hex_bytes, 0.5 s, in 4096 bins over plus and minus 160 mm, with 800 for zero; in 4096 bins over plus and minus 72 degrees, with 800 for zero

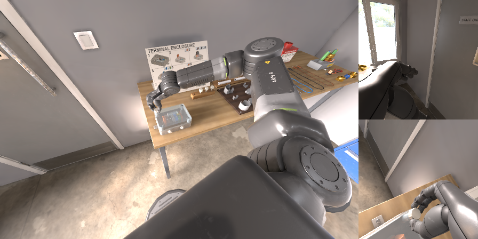R -124 468 450, 0 100 -1, -81 1 59, 17, tips 14 29 124, 24 61 126, 6 60 126, -10 42 57, -22 41 52. L -535 108 -60, -32 66 68, 94 33 12, 96, tips 15 12 123, 21 -106 124, 4 -106 125, -13 -107 122, -28 -104 102. Base. Head -32 50. Camera 556, 0 78 63, 100 -1 0

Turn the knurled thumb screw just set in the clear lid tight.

7F27F68067F6808DF2F9D80E8058048008008008008008007F480D7F57FA80F7F18018057FA800800800000800800800800800800800800800800800800800800800800800800800800
